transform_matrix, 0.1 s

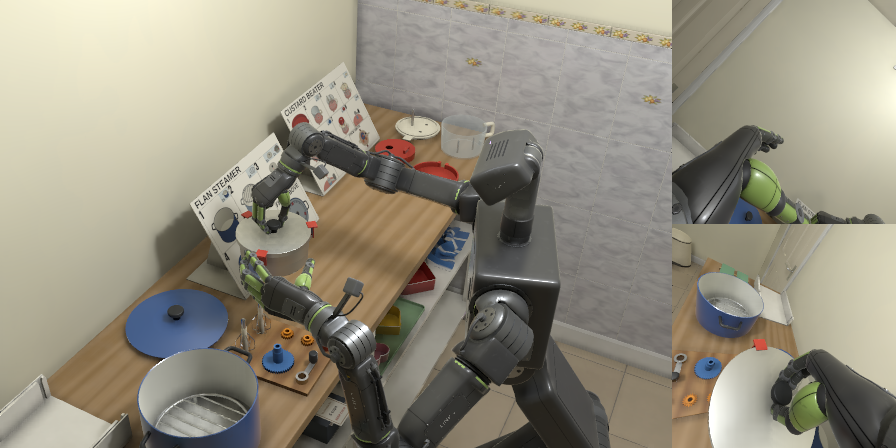R 571 -113 299, -1 -1 -100, 77 64 -1, 16, tips 15 28 124, 24 63 125, 6 55 125, -10 43 56, -22 42 51. L 464 266 500, 33 -94 0, -92 -32 -24, 96, tips 15 12 123, 21 -106 124, 4 -106 125, -13 -107 122, -28 -104 102. Base. Camera 186 1382 1400, 13 -80 -58, -99 -16 1
right matrix: -0.636 0.772 -0.007 0.571 0.772 0.636 -0.006 -0.113 0.000 -0.009 -1.000 0.299; gripper: 0.016; thumb: 0.015 0.028 0.124; index: 0.024 0.063 0.125; middle: 0.006 0.055 0.125; ring: -0.010 0.043 0.056; little: -0.022 0.042 0.051
left matrix: -0.229 -0.916 0.328 0.464 -0.083 -0.318 -0.945 0.266 0.970 -0.244 -0.003 0.500; gripper: 0.096; thumb: 0.015 0.012 0.123; index: 0.021 -0.106 0.124; middle: 0.004 -0.106 0.125; ring: -0.013 -0.107 0.122; little: -0.028 -0.104 0.102
base: 0.000 0.000 0.000

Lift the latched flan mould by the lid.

right matrix: -0.636 0.772 -0.007 0.571 0.772 0.636 -0.005 -0.114 0.000 -0.009 -1.000 0.301; gripper: 0.001; thumb: 0.016 0.048 0.118; index: 0.022 0.052 0.121; middle: 0.006 0.048 0.122; ring: -0.010 0.043 0.055; little: -0.021 0.041 0.051
left matrix: -0.229 -0.916 0.328 0.464 -0.084 -0.318 -0.945 0.264 0.970 -0.244 -0.004 0.500
base: 0.000 0.002 0.003
